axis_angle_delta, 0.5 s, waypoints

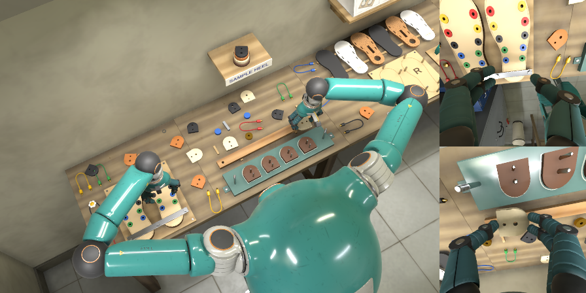R 406 -277 82, 9 2 -100, 14 99 4, 47, tips 0 -32 145, 12 33 146, -12 33 146. L 374 303 143, 0 0 -100, -18 -98 0, 59, tips 0 39 146, 12 -37 147, -12 -38 147. Base. Camera -219 316 1475, 44 -17 -88, -47 -88 -6

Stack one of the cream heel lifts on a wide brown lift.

right position: -3.7 9.9 0.9; rotation: 0.07 0.07 -0.99 39.5; gripper: 3.3; thumb: 0.0 1.0 -0.2; index: 0.0 -0.8 -0.1; middle: 0.0 -0.9 -0.2
left gripper: 5.9; thumb: 0.0 0.0 0.0; index: 0.0 0.0 0.0; middle: 0.0 0.0 0.0
base: 0.0 0.0 0.0
